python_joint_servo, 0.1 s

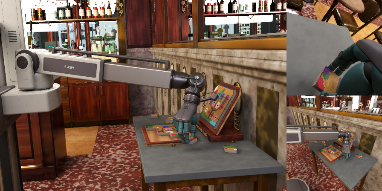R joints 24 82 271 -33 -96 114, 659 -392 49, 2 0 -100, -74 -68 -2, 36, tips 16 18 122, 24 69 123, 7 69 123, -8 29 66, -17 31 58. Torso joints 597. Base. Camera 312 -1484 410, 16 97 -16, 98 -17 -4
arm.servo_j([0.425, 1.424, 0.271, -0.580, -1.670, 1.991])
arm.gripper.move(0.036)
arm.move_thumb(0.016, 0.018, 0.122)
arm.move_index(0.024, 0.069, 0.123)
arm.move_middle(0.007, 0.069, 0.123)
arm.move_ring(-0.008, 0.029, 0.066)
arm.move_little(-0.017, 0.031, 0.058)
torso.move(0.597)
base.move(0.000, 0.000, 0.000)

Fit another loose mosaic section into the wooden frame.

arm.servo_j([0.403, 1.422, 0.225, -0.626, -1.493, 1.791])
arm.gripper.move(0.021)
arm.move_thumb(0.017, 0.038, 0.117)
arm.move_index(0.023, 0.060, 0.121)
arm.move_middle(0.006, 0.058, 0.120)
arm.move_ring(-0.008, 0.029, 0.063)
arm.move_little(-0.017, 0.031, 0.057)
